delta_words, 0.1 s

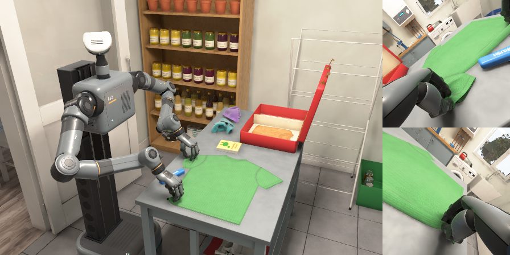R -90 933 1203, 3 100 -2, 91 -4 -42, 0, tips 18 45 119, 25 60 123, 6 60 123, -14 59 121. L -26 931 1529, 3 100 -3, -90 4 43, 10, tips 17 -35 122, 25 -61 125, 6 -62 124, -14 -62 121. Base. Camera 1748, -1 44 90, 100 2 0

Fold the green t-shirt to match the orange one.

R right 1 down 4 near 1 tipaway 0t502516492i499486495m500495498r500499500 L right 2 down 4 tipaway 0 close 10t502485495i500509497m500504498r500504500 B500500500
